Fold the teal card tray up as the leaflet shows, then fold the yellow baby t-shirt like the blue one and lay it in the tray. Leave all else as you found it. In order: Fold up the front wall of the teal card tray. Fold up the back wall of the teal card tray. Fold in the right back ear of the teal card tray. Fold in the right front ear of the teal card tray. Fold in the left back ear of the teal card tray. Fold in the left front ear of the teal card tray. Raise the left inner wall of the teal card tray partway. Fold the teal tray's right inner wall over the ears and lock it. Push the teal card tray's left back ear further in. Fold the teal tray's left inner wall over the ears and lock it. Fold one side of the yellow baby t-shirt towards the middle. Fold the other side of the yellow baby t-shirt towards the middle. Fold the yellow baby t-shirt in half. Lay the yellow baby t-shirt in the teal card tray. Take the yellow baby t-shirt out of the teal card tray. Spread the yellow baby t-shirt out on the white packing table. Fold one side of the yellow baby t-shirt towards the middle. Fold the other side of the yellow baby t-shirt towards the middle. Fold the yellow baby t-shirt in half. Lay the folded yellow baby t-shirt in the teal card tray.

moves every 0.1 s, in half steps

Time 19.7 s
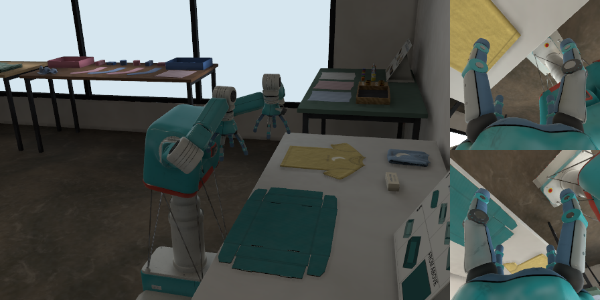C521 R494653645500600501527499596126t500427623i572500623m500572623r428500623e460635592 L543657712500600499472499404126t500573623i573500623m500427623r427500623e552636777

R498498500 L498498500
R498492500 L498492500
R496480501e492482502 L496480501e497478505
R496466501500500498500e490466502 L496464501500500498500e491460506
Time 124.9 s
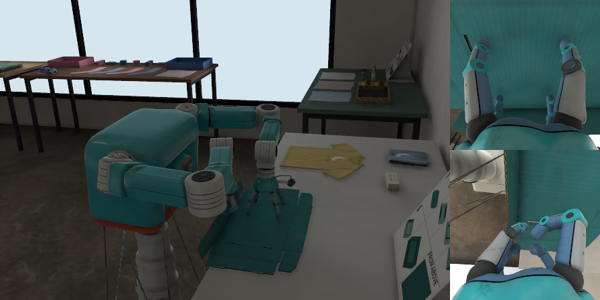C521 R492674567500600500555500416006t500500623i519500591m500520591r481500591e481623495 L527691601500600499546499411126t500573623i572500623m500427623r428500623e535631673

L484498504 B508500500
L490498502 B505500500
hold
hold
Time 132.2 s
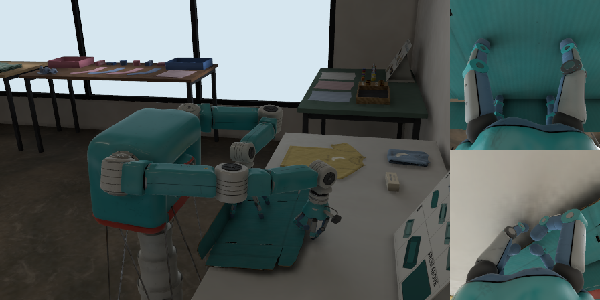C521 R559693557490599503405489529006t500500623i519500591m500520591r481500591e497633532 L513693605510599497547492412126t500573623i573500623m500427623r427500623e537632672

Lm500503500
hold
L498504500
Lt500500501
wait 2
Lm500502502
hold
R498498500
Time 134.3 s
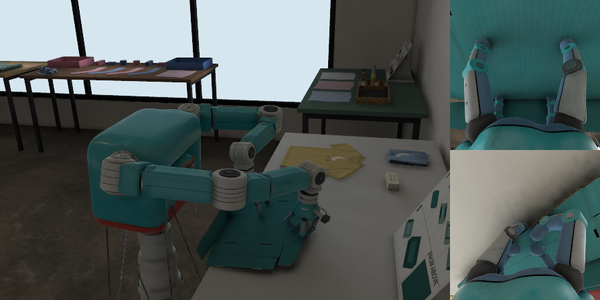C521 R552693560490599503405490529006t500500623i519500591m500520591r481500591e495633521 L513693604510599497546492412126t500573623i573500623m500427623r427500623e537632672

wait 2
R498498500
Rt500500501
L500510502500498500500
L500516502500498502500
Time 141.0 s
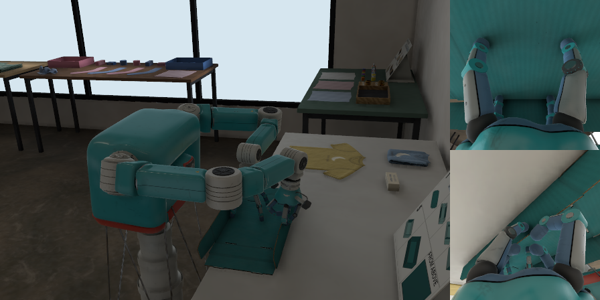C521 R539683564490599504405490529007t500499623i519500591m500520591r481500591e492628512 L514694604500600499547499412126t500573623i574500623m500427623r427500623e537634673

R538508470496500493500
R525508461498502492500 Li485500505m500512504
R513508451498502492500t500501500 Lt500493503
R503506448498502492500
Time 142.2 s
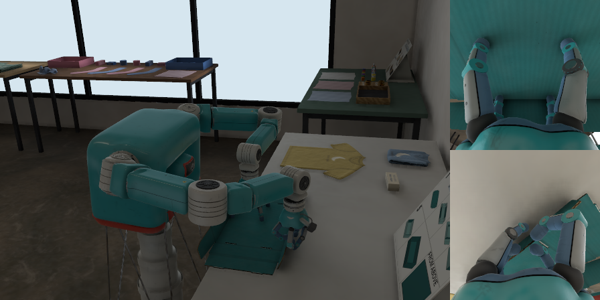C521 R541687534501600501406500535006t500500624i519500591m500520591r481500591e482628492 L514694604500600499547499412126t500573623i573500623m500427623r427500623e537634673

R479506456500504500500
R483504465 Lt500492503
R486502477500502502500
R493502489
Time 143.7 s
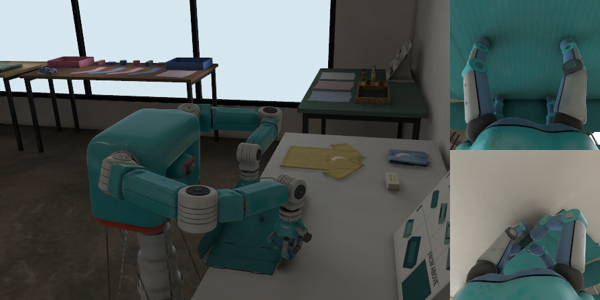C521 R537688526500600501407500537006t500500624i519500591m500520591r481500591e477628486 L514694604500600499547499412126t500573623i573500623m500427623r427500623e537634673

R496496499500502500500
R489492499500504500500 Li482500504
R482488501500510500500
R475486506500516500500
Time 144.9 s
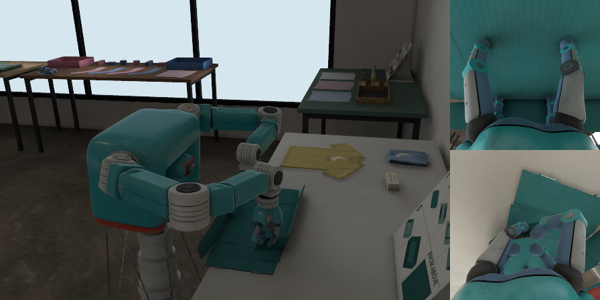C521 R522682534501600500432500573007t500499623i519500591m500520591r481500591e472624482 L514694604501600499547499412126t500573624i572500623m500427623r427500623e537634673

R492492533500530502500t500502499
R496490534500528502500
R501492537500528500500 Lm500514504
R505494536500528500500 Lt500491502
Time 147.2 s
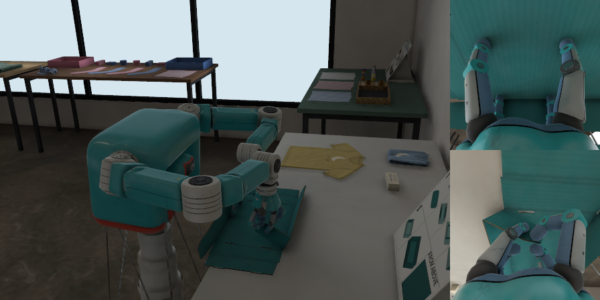C521 R522679546500600500445500584006t500500624i519500591m500520591r481500591e479623488 L514694604500600499547499412126t500572624i572500624m500428624r427500623e537634673

R485500458500462500500 Lt500492502
R485500456500462500500 Lt500493502m500510503
R485498458500462500500 Lr503500500
R487498464500462502500 Li485500504
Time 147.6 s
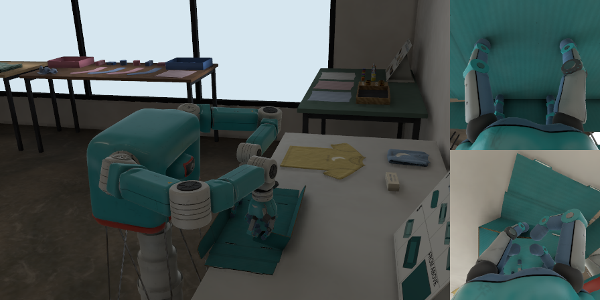C521 R519679537501600501424500565007t500500623i519500591m500520591r481500591e472623482 L514694604500600500547499412126t500573623i572500624m500428624r427500623e537634673

R489498474500462502500 Lm500509502
R489498482500462502500 Lr502500501
R488496486500462502500 Lt500493502
R487496489500462502500e484492487 Lm500509503
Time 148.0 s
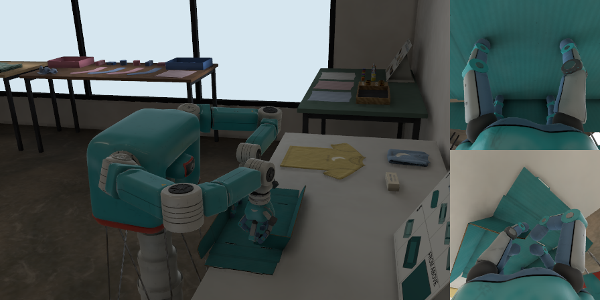C521 R516679533499600501409499541007t500500623i519500591m500520591r481500591e468623478 L514694604501600499547499412126t500573623i572500623m500428623r427500623e537634673

R487494491502462501500 Lt500494502
R485494491502462501500
R483494492500462502500
R482492494500462502500 Lr503500502
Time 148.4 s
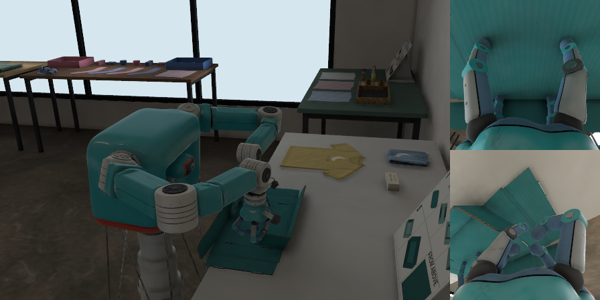C521 R512678531498600502401498513007t500500623i519500591m500520591r481500591e465622476 L514694604501600499547499412126t500573623i572500623m500428623r427500623e537634673

R483492496502462501500
R481494497502462501500
R481494497500462502500 Li486500505
R482494501500462502500 Li486500504
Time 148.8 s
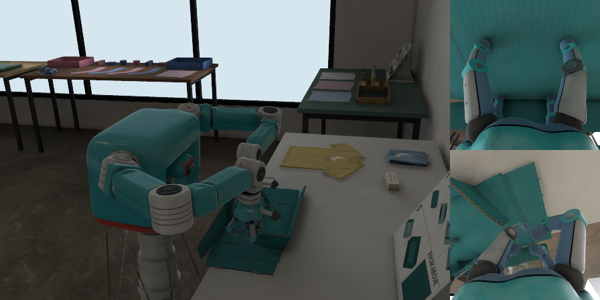C521 R508677530497600502401497484007t500500623i519500591m500520591r481500591e463621474 L514694604500600499547499412126t500573623i572500623m500428623r427500623e537634673

R482494502502462501500 Lm500508503
R480494503502462501500 Lm500508504
R480496503502464501500 Lt500494503
R481498505503464503500
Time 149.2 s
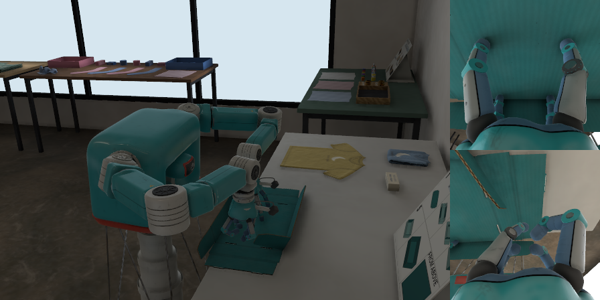C521 R504676531496600502410497457007t500500623i519500591m500520591r481500591e461621473 L514694604500600499547499412126t500573623i572500623m500428624r427500623e537634673

R481500505503462503500 Lt500493503
R481500507505462503500
R479498507505462503500 Lt500494502
R477498508504462501500 Lm500507502r502500500
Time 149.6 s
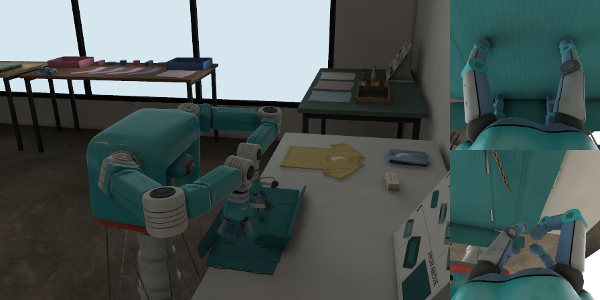C521 R499676532493600503425497434007t500500623i519500591m500520591r481500591e460622472 L514694604500600499547499412126t500572624i572500623m500428624r428500624e537634673

R478500510506462500500 Lt500495502
R478500512507464502500 Li487500505
R476500510505464503500 Lm500507502
R474500511505462503500e498494500 Lt500495501r502500501
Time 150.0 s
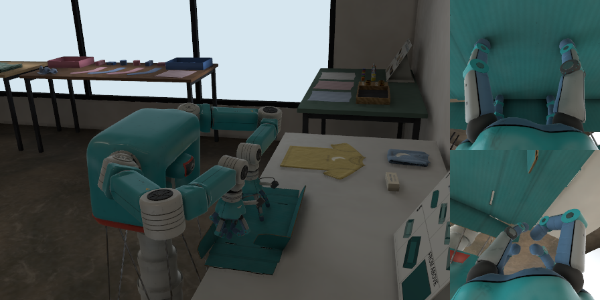C521 R494676534491600505444499417007t500500623i519500591m500520591r481500591e458623471 L514694604500600499547499412126t500572624i572500623m500428623r428500623e537634673

R476500512505462503500e497496497 Lt500496501i487500504
R476498512505462503500
R474500513505462503500
R474500513507462502500
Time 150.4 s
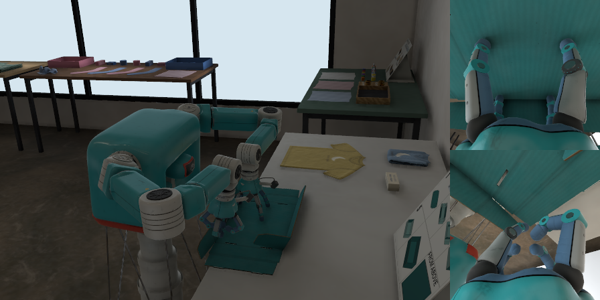C521 R487676537488599506473502404007t500500623i519500591m500520591r481500591e458622471 L514694604501600499547499412126t500573623i572500624m500428623r427500623e537634672

R474500513507464502500 Li488500503
R474500513505464503500
R476500512505462503500 Lm500506502
R476500512505462503500
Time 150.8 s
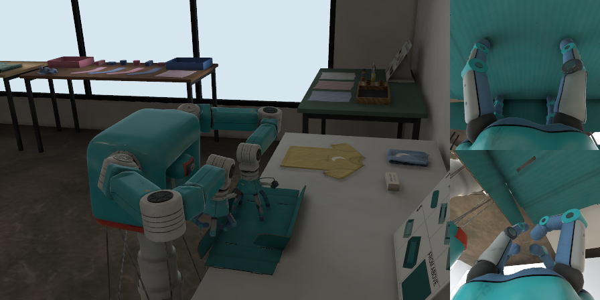C521 R482676540485599506501506400007t500500623i519500591m500520591r481500591e458624471 L514694604500600499547499412126t500573623i572500623m500428623r427500623e537634673

R474500513507462502500
R475500515509464502500 Lt500496502i488500504r503500502
R473502515509464504500
R471502516509464504500
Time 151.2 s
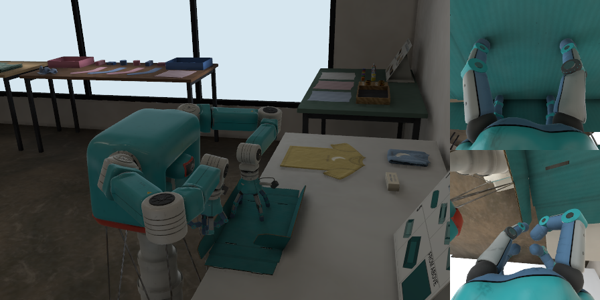C521 R475677543482598506528512405007t500500623i519500591m500520591r481500591e459626472 L514694604500600499547499412126t500572623i572500623m500428623r427500623e537634673

R471504516511464503500 Lt500497501m500506503
R473506517511464503500
R479506516510464506500
R484510512509464504500 Li489500504r503500501
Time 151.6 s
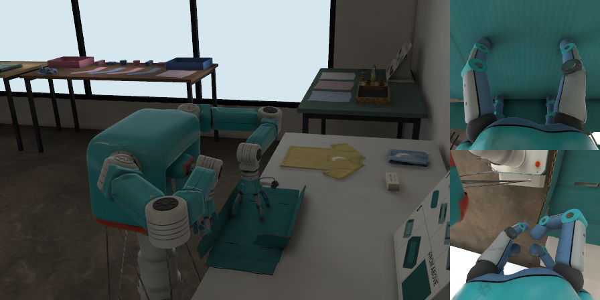C521 R469678546477597508552519417007t500500623i519500591m500520591r481500591e461629473 L514694604500600499547499412126t500573623i572500623m500428624r427500624e537634673

R494522508511464501500e505520505 Lm500506502
R501532506509468502500
R507536502506478500500
R508534500504488499500 Lt500498501r503500501
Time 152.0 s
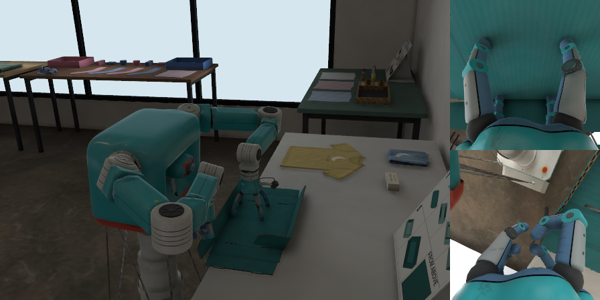C521 R469685548474596508569525432007t500500623i519500591m500520591r481500591e462634474 L514694604500600499547499412126t500573623i572500623m500428623r427500623e537634673

R506520499502494500500
hold
Lm500505502r503500501
hold
R506500499i501500502
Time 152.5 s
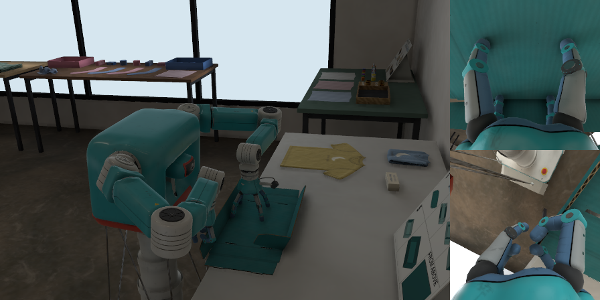C521 R469687548474596509572525435006t500500623i519500590m500520591r481500591e462636474 L514694604500600499547499412126t500573623i572500623m500428623r427500623e537634673

R511498493498498499500
R517494485499494494500 Li490500504
R528488481499490488500i501500502
R536486481499484486500
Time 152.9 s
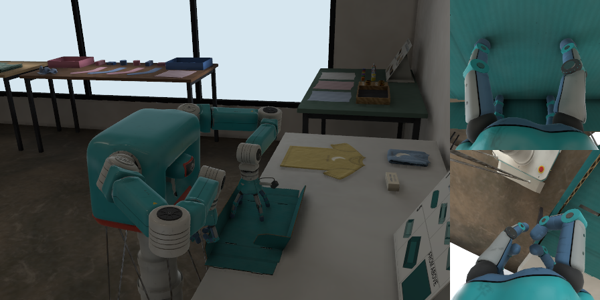C521 R472686545479597507576521438006t500500623i519500591m500520591r481500591e461634473 L514694604501600499547499412126t500573623i572500624m500428623r427500623e537634673

R542486485499474486500 Lm500505501
R543488489501468487500i500500499 L499528504
R542490496501466487500 Li490500503
R541492500501466487500t500501499 Lt500499500
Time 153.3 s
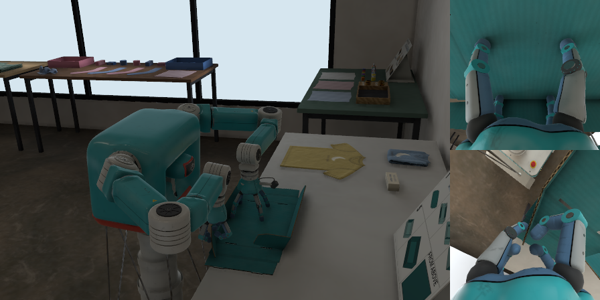C521 R480684543487599504587514453007t500499624i520500592m500520591r481500591e462632473 L514694604501600499547499412126t500573623i572500624m500428623r427500623e537634673

R539492507501464489500 Lr503500501
R538492511500464492500t500502499 Lm500504502
R535492516500464492500
R530492521500464492500t500502499 Li491500503
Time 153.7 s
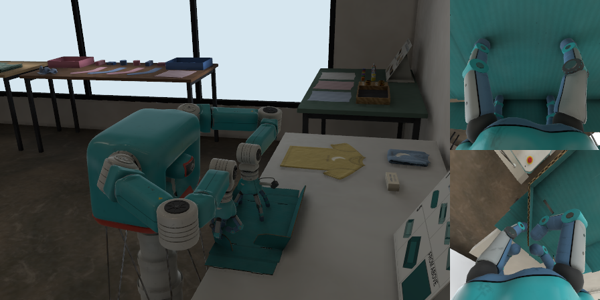C521 R489682545494600502598506482007t500499624i519500591m500520591r481500591e466632477 L514694604501600500547499412126t500573623i572500623m500428623r427500623e537634672

R527492524500464494500t500502499 Lt500498501m500504502
R525492527501464496500t500502499
R520494530501464496500t500502499
R517496533499464496500t500502499 Lt500497501
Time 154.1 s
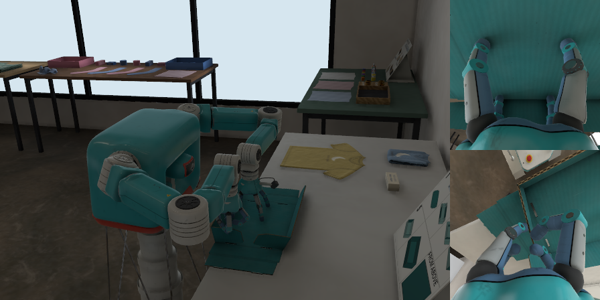C521 R494681551498600501600502509006t500500623i519500591m500520591r481500591e472632482 L514694604500600500547499412126t500573623i572500623m500428623r427500623e537634672

R510496532499464496500
R506496533499464496500 Lt500497502
R503498538500466498500 Lt500496502
R502500541500470498500
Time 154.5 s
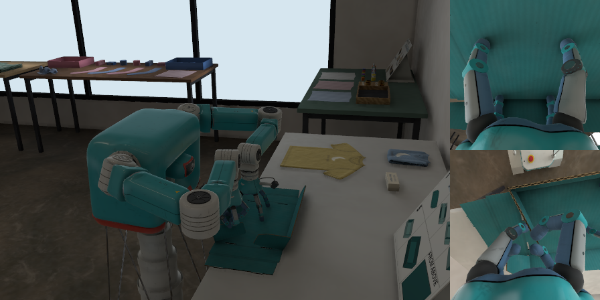C521 R495680559500600500594500535005t500501623i519500591m500520591r481500591e478632488 L514694604500600499547499412126t500573623i572500623m500428623r427500623e537634673

R500500533502476500500
R498500523502484500500 Lr503500502
Rt500500499 Lm500504502
R499500504500498500500t500499500
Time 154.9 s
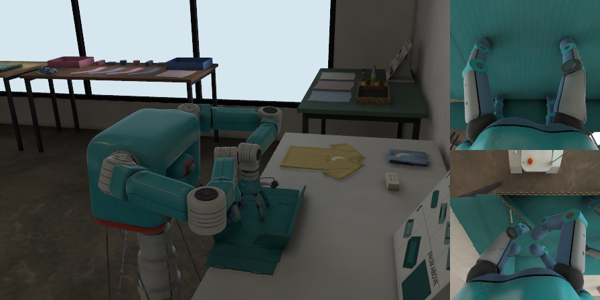C521 R495681564501600501588499547005t500501623i519500591m500520591r481500591e482633492 L514694604500600499547499412126t500573623i572500623m500427623r427500623e537634673

hold
hold
R504498491 L499514504r503500501
R504496483 L501500504
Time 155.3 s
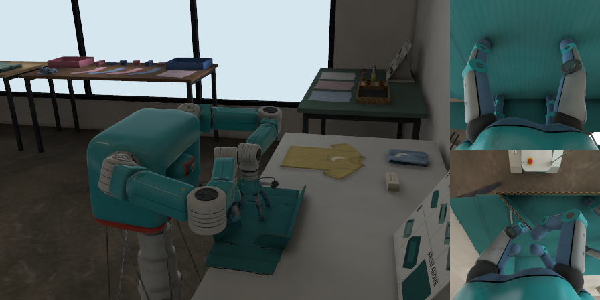C521 R495681564501600500588499547006t500501622i519500591m500520591r481500591e481633492 L514694604500600499547499412126t500573623i572500623m500428624r427500624e537634673

R501494473t500499501 L505476503503498505500i492500503m500503501
R496492466 L507452502503494503500t500497501
R491492463e471486466 L511438503500490502500t500501500i502500499m500498499r499500499
R489492464 L517438508500486502500t500503499i506500498r498500499
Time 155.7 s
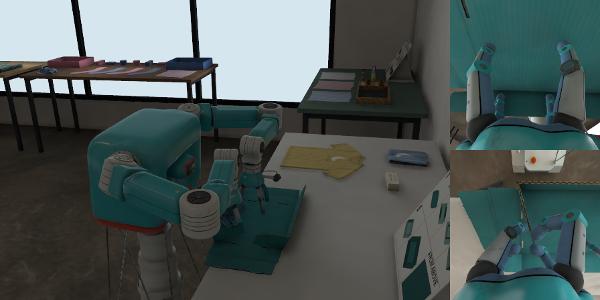C521 R495679556500600501588499547007t500499623i519500591m500520591r481500591e476631486 L515686605498600501550502414126t500570624i566500626m500431625r430500624e537629674

R485492467 L529448517502480500500i507500498m500497499
R484492469t500501500 L539460523502476500500i505500498m500498499
R490486476 L546470526500478500500
R497478486 L551476530500478500500
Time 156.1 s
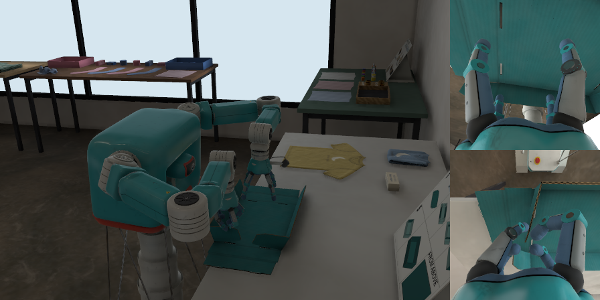C521 R492678550501600501588499547006t500500624i519500591m500520591r481500591e471629480 L523677609497600501563502423126t500572624i572500623m500428624r428500623e537623680

R510472498 L553482530502480500500
R520470505 L553486530502480500500
R523472511 L553490530500480500500
R521476517 L555492530500480500500
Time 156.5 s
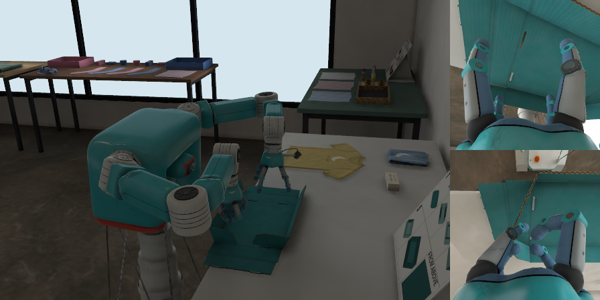C521 R496672550500600501588499547006t500500624i519500591m500520591r481500591e472626482 L535674616497600501574503433126t500573623i573500623m500428623r428500623e536622688

R519484526 L556494525502480500500
R516490531 L555496523501480498500
R513494536 L557500523501478498500
R511494536 L557502523500476498500
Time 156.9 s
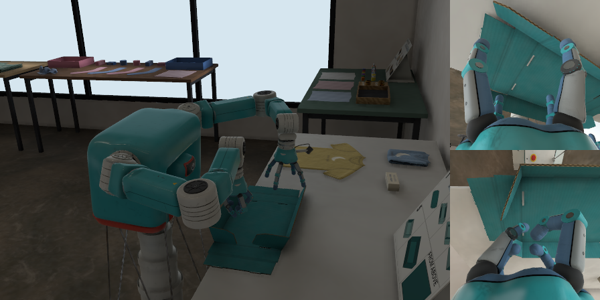C521 R499670557500600501588499547006t500500624i519500591m500520591r481500591e478625488 L548673621497600501584503446126t500573623i573500623m500428623r428500623e535621691

R511496536 L559502520500476500500
R511496536 L558504518502476500500
R511496536 L558506516502476500500
R509496537 L556508517500478498500
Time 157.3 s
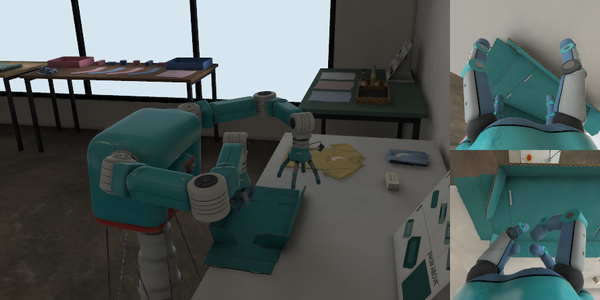C521 R502669564500600501588500547006t500500624i519500591m500520591r481500591e483625495 L561675625497600501592504462126t500573623i573500623m500428623r428500623e535622691

R507498529 L547508513500484498500
R505498521 L533506508501488498500
R500498510500500500500 L515502502
R499498504 L504498501500498500500
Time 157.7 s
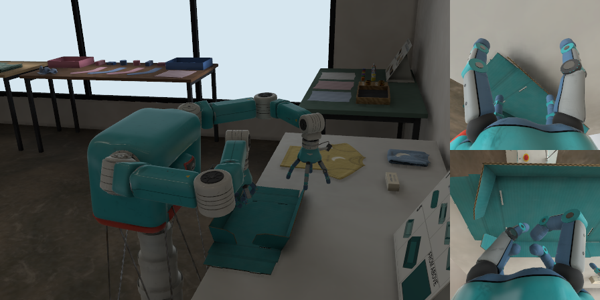C521 R504669569500600501588500547006t500500624i519500591m500520591r481500591e486624499 L568677627497600502596503471126t500573623i573500623m500428623r428500623e535623690

L498496500
hold
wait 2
R496496501
R494496501
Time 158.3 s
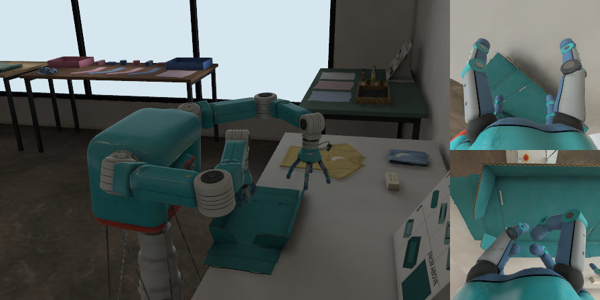C521 R503669569500600501588500547006t500500624i519500591m500520591r481500591e486624499 L568676627497600501596503471126t500573623i573500623m500428623r428500623e535623690

hold
hold
hold
Lt500495502i497500501m500502501r502500501
Lt500472508i484500506m500513505r513500505
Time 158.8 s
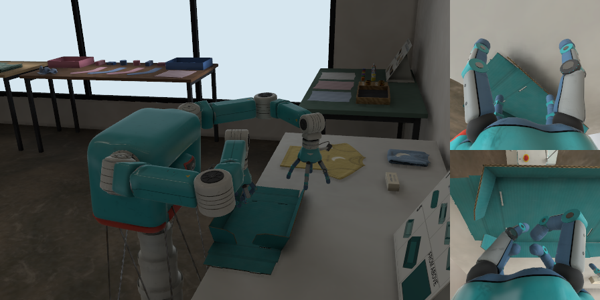C521 R503669569500600501588500547006t500500624i519500591m500520591r481500591e486624499 L568676627497600501596503471126t500569625i571500624m500429624r429500624e535623690

Lt500445506i465500509m500532509r533500508
Lt500426493i454500507m500543507r544500507
Lt500430479i459500502m500540503r542500503
Lm500526500r527500500
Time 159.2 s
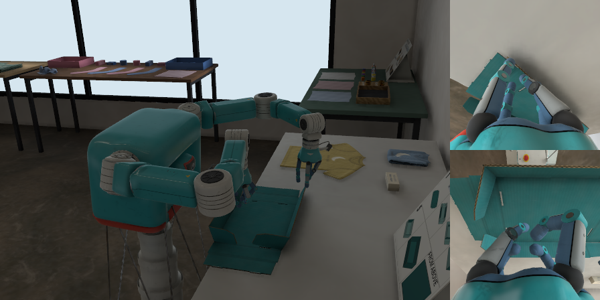C521 R503669569500600501588500547006t500500624i519500591m500520591r481500591e486624499 L568676627497600501596503471004t500488619i527500632m500470632r471500632e535623690

Lt500480487
Lt500497498i494500499m500504499r507500498
Lt500503502i489500492m500510493r510500492
Lt500511507i495500480m500511479r505500480
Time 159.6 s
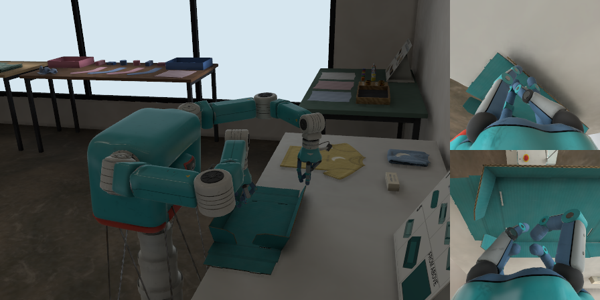C521 R503669569500600501588500547006t500500624i519500591m500520591r481500591e486624499 L568676627497600501596503471000t500481614i515500629m500477631r485500630e535623690

Lt500515507i502500466m500507465r499500466
Lt500517508i509500471m500503467r490500468
Lt500514507m500506472
Lt500507503m500498489r494500491
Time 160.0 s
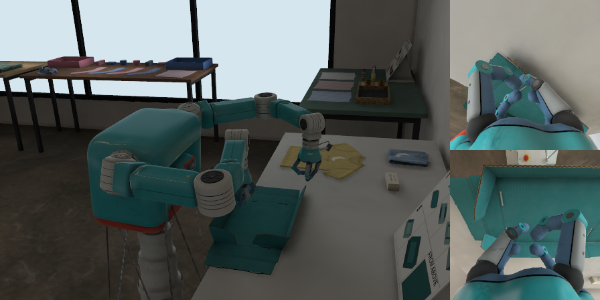C521 R503669569500600501588500547006t500500624i519500591m500520591r481500591e486624499 L568676627497600501596503471001t500497622i517500594m500483594r483500593e535623690

Lt500504501i504500498r497500497
Lt500502501i502500497m500498498
Rt500496501i501500503m500501503r499500503
Rt500478506i508500518m500508518r492500518
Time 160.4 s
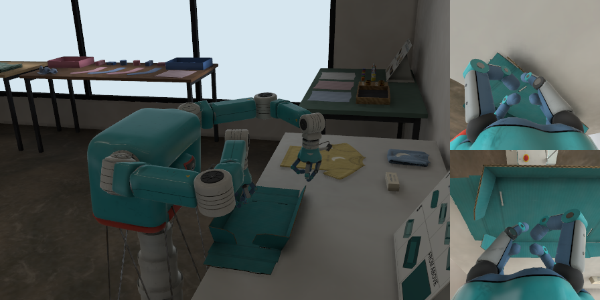C521 R503669569500600501588500547009t500498624i520500593m500520593r480500593e486624499 L568676627497600501596503471006t500500623i519500591m500481591r481500591e535623690

Rt500458507i528500531m500528531r472500531
Rt500439500i542500528m500542528r458500528
Rt500453496i544500514m500544514r456500514
Rt500468492
